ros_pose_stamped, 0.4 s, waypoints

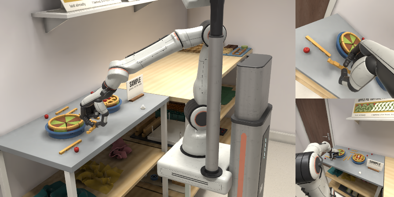R 456 244 908, -3 -1 -100, 99 12 -3, 0, tips 24 51 154, 26 79 157, 9 61 94, -14 57 84, -30 58 76. Base. Camera -468 1327 1564, 48 -80 -35, -86 -50 -4
pose: {position: {x: 0.4559, y: 0.2443, z: 0.9075}, orientation: {x: -0.663, y: -0.749, z: 0.011, w: 0.007}}
gripper: {position: 0.0000}
thumb: {thumb_x: 0.0244, thumb_y: 0.0513, thumb_z: 0.1543}
index: {index_x: 0.0259, index_y: 0.0789, index_z: 0.1568}
middle: {middle_x: 0.0094, middle_y: 0.0610, middle_z: 0.0944}
ring: {ring_x: -0.0139, ring_y: 0.0575, ring_z: 0.0844}
little: {little_x: -0.0303, little_y: 0.0575, little_z: 0.0759}
base: {forward: 0.0000, left: 0.0000, turn_left: 0.000}

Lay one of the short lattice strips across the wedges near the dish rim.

pose: {position: {x: 0.5356, y: 0.2435, z: 0.9382}, orientation: {x: -0.688, y: -0.724, z: 0.033, w: 0.029}}
thumb: {thumb_x: 0.0255, thumb_y: 0.0584, thumb_z: 0.1511}
index: {index_x: 0.0272, index_y: 0.0719, index_z: 0.1534}
middle: {middle_x: 0.0094, middle_y: 0.0619, middle_z: 0.0906}
ring: {ring_x: -0.0139, ring_y: 0.0586, ring_z: 0.0807}
little: {little_x: -0.0303, little_y: 0.0585, little_z: 0.0729}
base: {forward: 0.0000, left: 0.0001, turn_left: 0.000}
